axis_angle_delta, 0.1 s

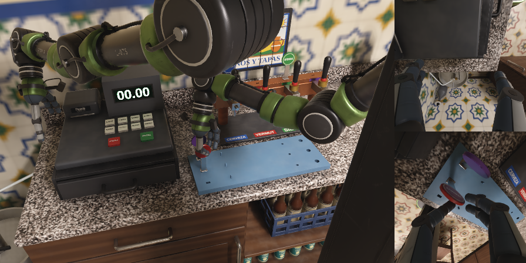R 480 148 1024, 7 -17 -98, 72 -68 17, 17, tips 0 -18 146, 12 17 147, -12 17 146. L 580 628 1149, 0 0 -100, -99 12 0, 126, tips 0 75 145, 12 -74 147, -12 -74 147. Base. Camera -289 327 1687, 79 -15 -60, -21 -98 -4

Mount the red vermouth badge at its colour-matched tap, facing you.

right position: 0.0 0.0 -0.5; rotation: 0.71 -0.66 0.26 0.1; gripper: 0.7; thumb: 0.0 0.5 0.0; index: 0.0 -0.4 0.0; middle: 0.0 -0.4 0.1
left position: 0.0 0.0 0.0
